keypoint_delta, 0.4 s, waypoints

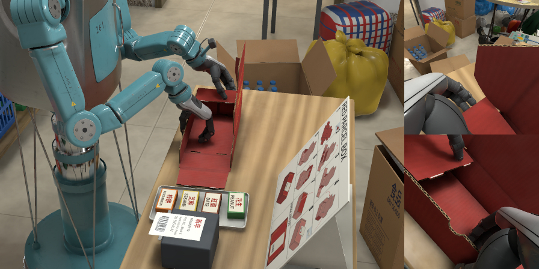R -27 999 1500, -19 98 2, 98 19 -4, 31, tips 15 24 124, 21 70 125, 4 70 125. L 77 950 1652, 43 75 -50, -40 -33 -85, 57, tips 19 -9 125, 21 -82 125, 4 -81 125. Base. Camera 1020, 0 55 83, 100 0 0

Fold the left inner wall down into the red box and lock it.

R502512500489496498500501497t501505499i501520501m500500500 L502507498505507517485495477t497488500i500505500m500508500 B500500500
